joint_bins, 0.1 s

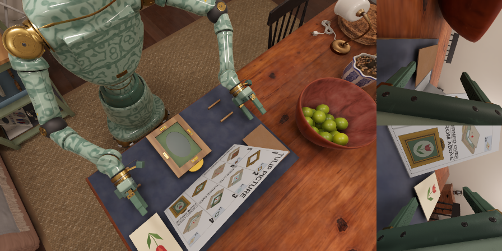R joints 41 25 -31 83 0 -39 147, 728 -257 105, 97 0 -26, 26 0 97, 100. L joints 78 51 -96 81 -12 -39 32, 722 347 100, 96 0 -28, 28 -2 96, 99. Torso joints 252. Base. Camera 833 -159 886, -30 27 -91, 63 77 2

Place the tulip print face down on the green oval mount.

127 125 130 121 119 136 129 232 128 128 128 128 128 128 128 230 128 128 128 128
